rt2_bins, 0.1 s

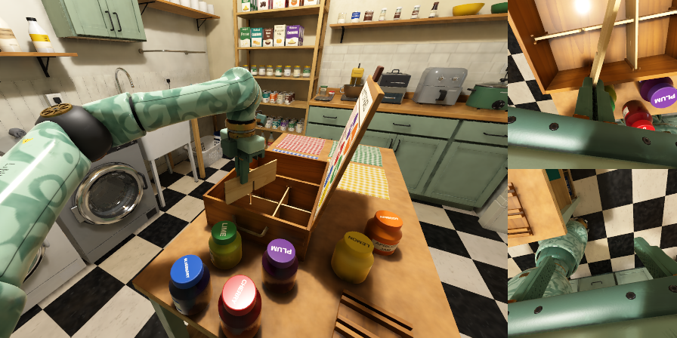R 349 -342 236, -5 0 -100, 0 -100 0, 110. L 565 243 180, 0 1 -100, -40 -92 0, 3. Base. Head 25 30. Camera 196 38 449, 79 37 -50, 42 -91 0

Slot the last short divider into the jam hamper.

0 128 128 128 128 128 128 0 133 132 128 127 127 134 255 128 128 128 128 128
